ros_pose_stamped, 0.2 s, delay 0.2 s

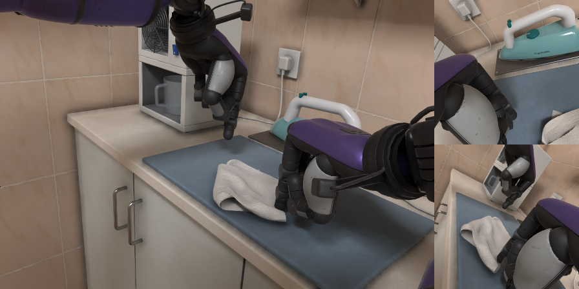R 749 -356 873, 36 21 -91, 87 26 41, 0, tips 37 77 141, 30 87 219, 11 76 130, -17 70 116, -39 68 105. L 971 -233 924, -13 -9 -99, -93 36 9, 0, tips 36 -77 140, 30 -82 217, 11 -76 130, -18 -70 116, -39 -68 105. Camera 169 -256 1204, 93 5 -37, 8 -99 7
right_pose: {position: {x: 0.7486, y: -0.3561, z: 0.8731}, orientation: {x: 0.577, y: 0.788, z: 0.197, w: 0.087}}
right_gripper: {position: 0.0000}
right_thumb: {thumb_x: 0.0367, thumb_y: 0.0769, thumb_z: 0.1405}
right_index: {index_x: 0.0296, index_y: 0.0865, index_z: 0.2187}
right_middle: {middle_x: 0.0109, middle_y: 0.0763, middle_z: 0.1298}
right_ring: {ring_x: -0.0175, ring_y: 0.0702, ring_z: 0.1159}
right_little: {little_x: -0.0390, little_y: 0.0676, little_z: 0.1046}
left_pose: {position: {x: 0.9711, y: -0.2328, z: 0.9239}, orientation: {x: 0.565, y: -0.821, z: -0.001, w: 0.081}}
left_gripper: {position: 0.0000}
left_thumb: {thumb_x: 0.0364, thumb_y: -0.0769, thumb_z: 0.1404}
left_index: {index_x: 0.0304, index_y: -0.0820, index_z: 0.2174}
left_middle: {middle_x: 0.0110, middle_y: -0.0758, middle_z: 0.1300}
left_ring: {ring_x: -0.0178, ring_y: -0.0699, ring_z: 0.1157}
left_little: {little_x: -0.0386, little_y: -0.0682, little_z: 0.1047}

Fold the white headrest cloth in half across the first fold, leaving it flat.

right_pose: {position: {x: 0.7499, y: -0.3559, z: 0.8879}, orientation: {x: 0.577, y: 0.789, z: 0.196, w: 0.085}}
right_thumb: {thumb_x: 0.0372, thumb_y: 0.0770, thumb_z: 0.1403}
right_index: {index_x: 0.0286, index_y: 0.0909, index_z: 0.2198}
right_middle: {middle_x: 0.0109, middle_y: 0.0764, middle_z: 0.1298}
right_ring: {ring_x: -0.0174, ring_y: 0.0702, ring_z: 0.1164}
right_little: {little_x: -0.0393, little_y: 0.0675, little_z: 0.1044}
left_gripper: {position: 0.0003}
left_thumb: {thumb_x: 0.0364, thumb_y: -0.0772, thumb_z: 0.1403}
left_index: {index_x: 0.0302, index_y: -0.0842, index_z: 0.2178}
left_middle: {middle_x: 0.0110, middle_y: -0.0758, middle_z: 0.1299}
left_ring: {ring_x: -0.0177, ring_y: -0.0699, ring_z: 0.1161}
left_little: {little_x: -0.0385, little_y: -0.0683, little_z: 0.1046}
